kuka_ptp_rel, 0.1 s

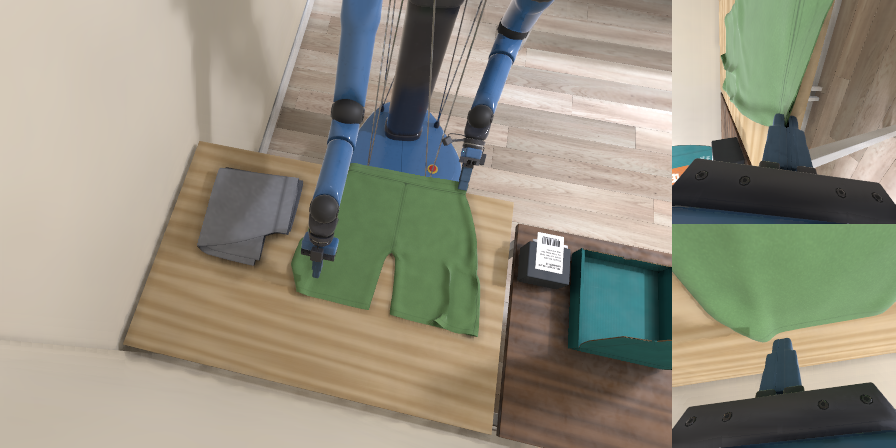R joints 7 32 70 -1 -67 2, 744 -298 75, 57 -8 -82, 15 99 0, 0. L joints -18 -33 118 -18 -26 111, 408 144 13, 86 -13 -50, -49 8 -87, 3. Torso joints 632. Base. Camera 1009 -197 1280, -33 -5 -94, -9 100 -2

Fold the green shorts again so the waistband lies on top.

R: PTP_REL {A1 1.02, A2 -0.86, A3 1.48, A4 0.16, A5 -0.58, A6 -0.18}
L: PTP_REL {A1 -0.82, A2 0.26, A3 -0.04, A4 0.06, A5 -0.15, A6 -0.13}
L: GRIP(3.1)
SET_base({forward 1.0, left -1.5, turn_left 0.96})
